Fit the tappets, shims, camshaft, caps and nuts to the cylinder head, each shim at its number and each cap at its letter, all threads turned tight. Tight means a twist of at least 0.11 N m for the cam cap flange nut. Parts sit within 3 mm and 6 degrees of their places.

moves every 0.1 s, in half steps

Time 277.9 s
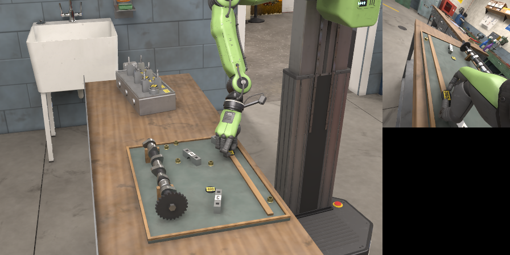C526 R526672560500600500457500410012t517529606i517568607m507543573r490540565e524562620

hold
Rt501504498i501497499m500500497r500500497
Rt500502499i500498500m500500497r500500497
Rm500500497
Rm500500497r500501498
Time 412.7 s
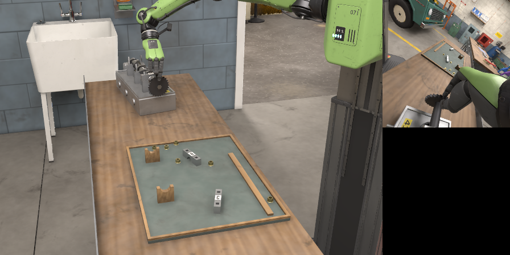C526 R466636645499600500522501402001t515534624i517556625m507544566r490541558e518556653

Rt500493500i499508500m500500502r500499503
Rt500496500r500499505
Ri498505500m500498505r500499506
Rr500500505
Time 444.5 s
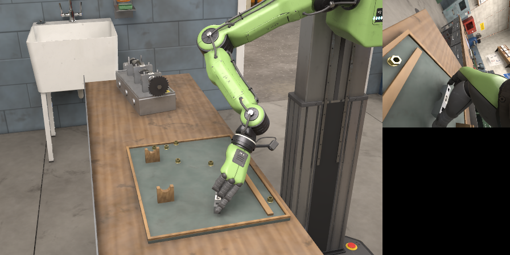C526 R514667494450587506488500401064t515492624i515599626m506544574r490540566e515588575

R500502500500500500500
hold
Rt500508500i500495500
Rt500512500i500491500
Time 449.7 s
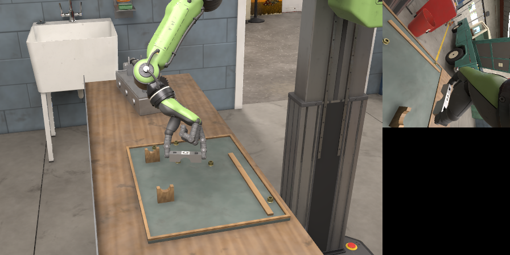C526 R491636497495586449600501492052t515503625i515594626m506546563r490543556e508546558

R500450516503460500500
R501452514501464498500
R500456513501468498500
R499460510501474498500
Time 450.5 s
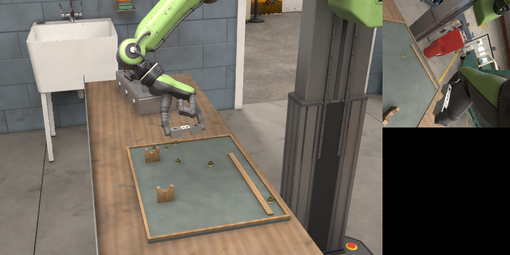C526 R491620501517587453594500533052t515503625i515594626m506546563r490543556e510539548

R502492501500496500500t501513500
hold
hold
hold
B498500500
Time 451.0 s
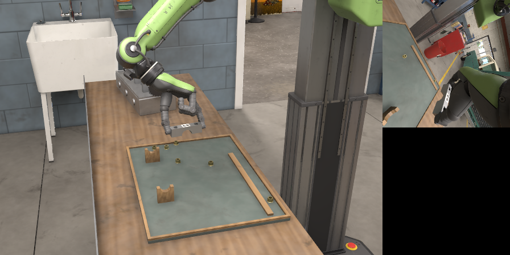C526 R492619501517587453594500534052t515503625i515594626m506546563r490543556e510538548

B493500500
B488500500
B482500501
B477500501
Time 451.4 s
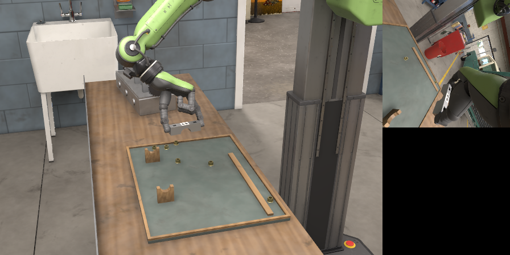C526 R491619505517587453594500534052t515503625i515594626m506546563r490543556e509538552

R500498503 B472500501
B467500501
B462500502
B457500502
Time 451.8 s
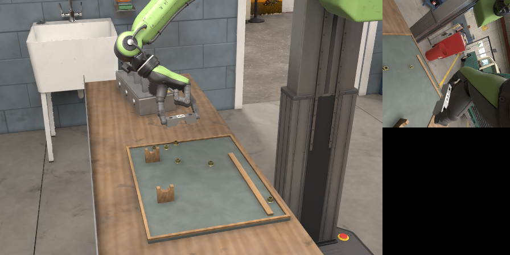C526 R488619518517587453594500535052t515503625i515594626m506546563r490543556e506538565

B453500502
B450500502
B446500503
B442500503
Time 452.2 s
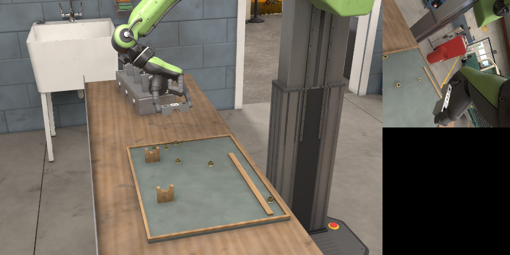C526 R483619538517587453594500535052t515503625i515594626m506546563r490543556e501538585

B438500503
B435500503
B432500503
B430500503
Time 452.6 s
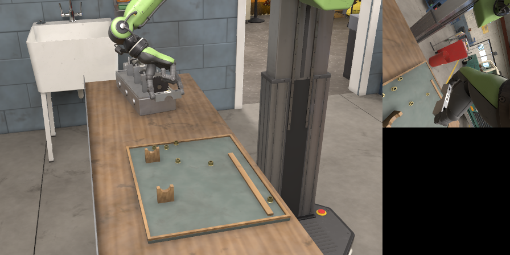C526 R478619560518587453593500536052t515503625i515594626m506546563r490543556e494538611

B428500503
B427500503
B425500503
B424500503
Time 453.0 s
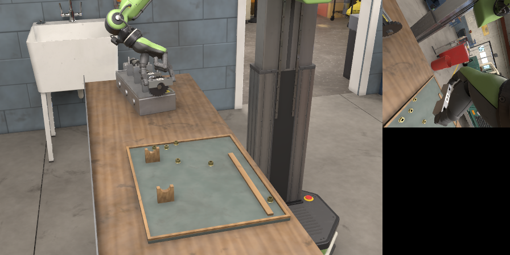C526 R470619592518587453593500537052t515503625i515594626m506546563r490543556e486538640

B423499504
B424499504
B423500502
B424500500
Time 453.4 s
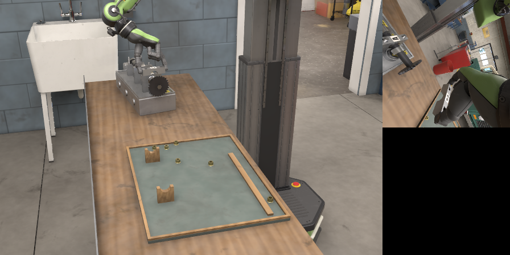C526 R462619622519587454593500538052t515503625i515594626m506546563r490543556e478538670

B425500502
B426500504
B428500503
B430500503
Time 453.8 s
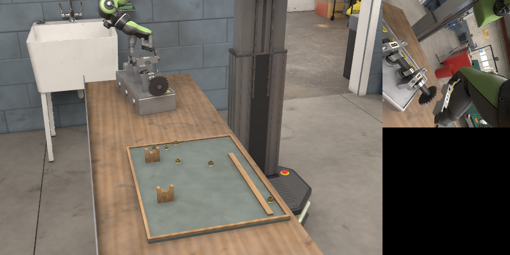C526 R454619652519587454592500538052t515503625i515594626m506546563r490543556e470538699

B433500503
B435499503
B438499503
B442500501
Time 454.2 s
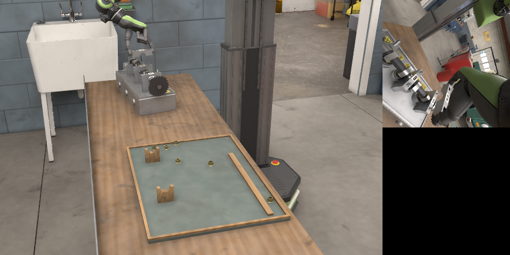C526 R447619677520587454592500539052t515503625i515594626m506546563r490543556e463538724

B446500500
B450500502
Rt502513500i500488501 B454500502
B457500502
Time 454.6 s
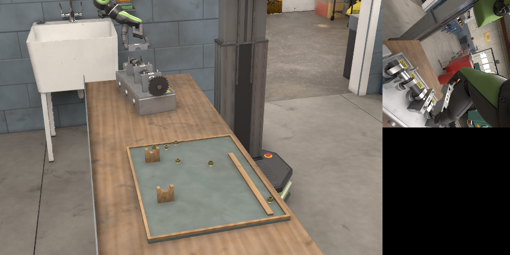C526 R441619698520587454592500539052t515503625i515594626m506546563r490543556e456538745

B462500502
B468500502
B473500501
Rt499513500 B477500501
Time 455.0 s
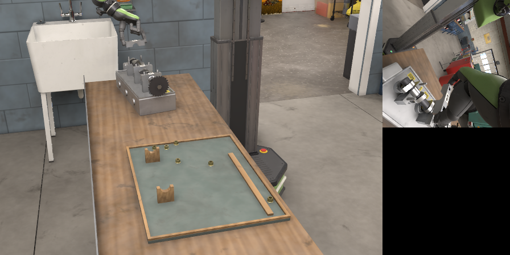C526 R437619711520586454592500540052t517503625i515594626m506546563r490543556e452538758

B482500500
B488500500
B494500500
hold
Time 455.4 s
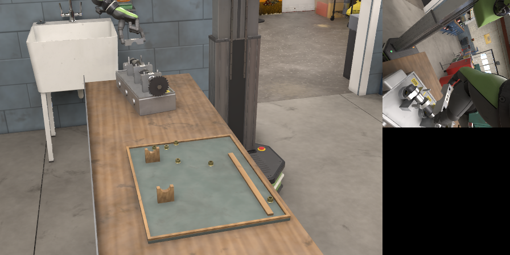C526 R436619716520586454592500540052t516503625i515594626m506546563r490543556e451538763

hold
hold
hold
hold
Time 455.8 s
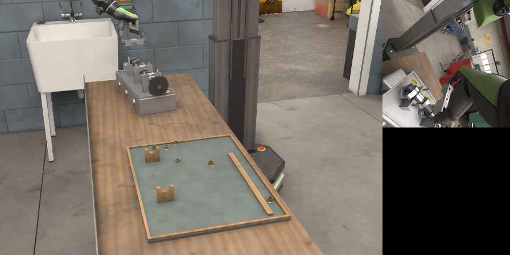C526 R436619716520587454592500540052t516503625i515594626m506546563r490543556e451538763

hold
hold
hold
R500502503500502500500
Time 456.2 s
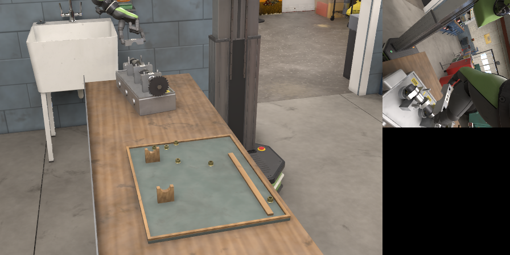C526 R436619716520587454592500540052t516503625i515594626m506546563r490543556e451538763

R498510509500506500500
R497516513500508500500
R499512510t499513500i501488501
R500506506500502500500
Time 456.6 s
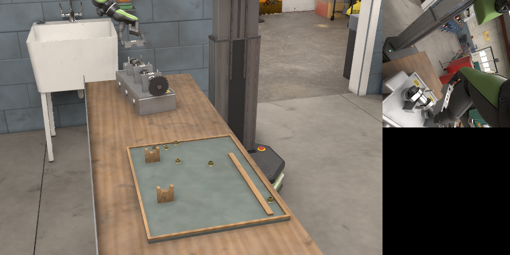C526 R435622718518587453593500536052t516503625i515594626m506546563r490543556e450539765

hold
hold
hold
R500506500e500508500
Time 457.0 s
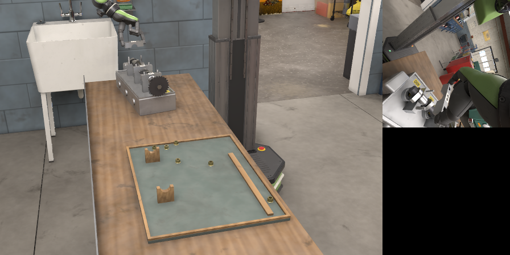C526 R435622718518587453593500536051t515503625i515594626m506546563r490543556e450539766

R500522500e500522500
R501536498e500536500
R501540498e500542500
R498532499e500534500
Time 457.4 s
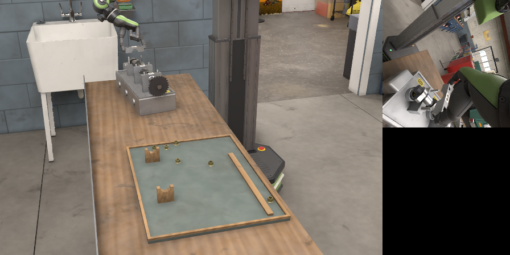C526 R435629718518587453593500536051t515503625i515594626m506546563r490543556e450546766

R500514500
hold
hold
R502500501
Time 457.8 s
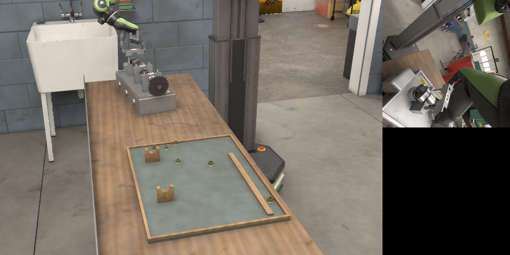C526 R435630718518587453593500536051t515503625i515594626m506546563r490543556e450548765

hold
hold
R499502502500502500500
R499504502500504500500
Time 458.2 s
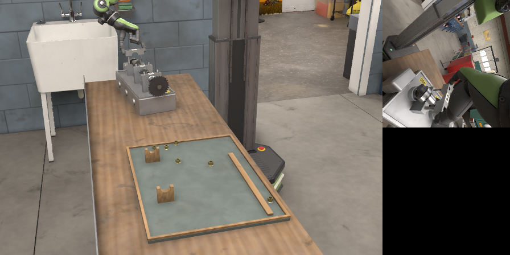C526 R435631718518587453593500536051t515503625i515594626m506546563r490543556e450548766

hold
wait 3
R500500500
R500502500t501513500
hold
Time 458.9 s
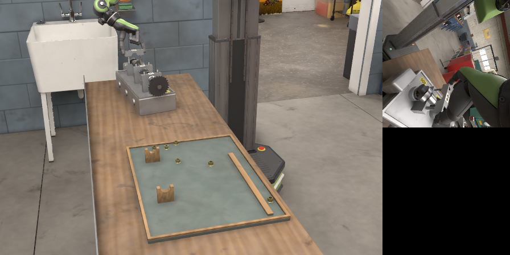C526 R435631718517587453594500534051t515503625i515594626m506546563r490543556e450548766

R500504500
R500504500
R502506501
R500508500
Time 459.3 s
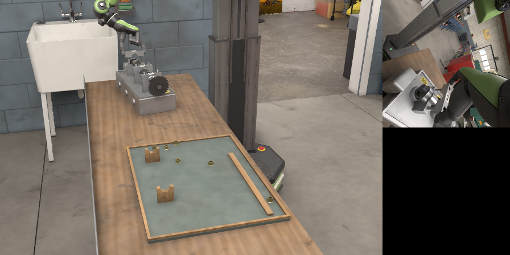C526 R435632718517587453594500535051t515504625i515594626m506546563r490543556e450550766

R500508500
R500510500
R500510500e500508500
R499512502t503512500e500514500
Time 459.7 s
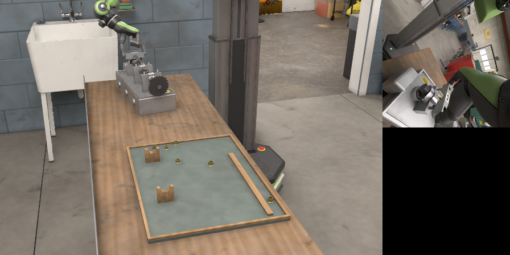C526 R435634718517587453594500534051t514504625i515594626m506546563r490543556e450551766

R499510502e501514498
R500508500e500510500
R500510500e500510500
R499510502e500510500
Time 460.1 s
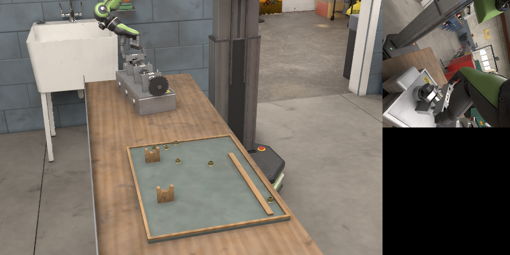C526 R435637718517587453594500535051t515504625i515594626m506546563r490543556e450554766

R499510502e500510500
R499508502e500508500
R499508502e500508500
R499508502e500506500
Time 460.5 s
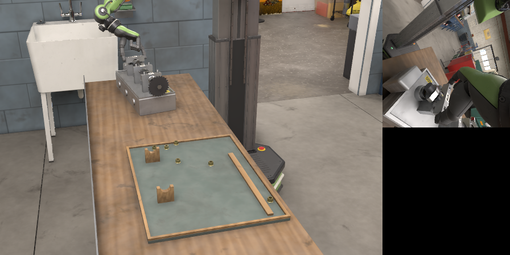C526 R435638718517587453594500535051t515504625i515594626m506546563r490543556e450556766

R499506502e500506500
R499506502e500506500
hold
R499504502
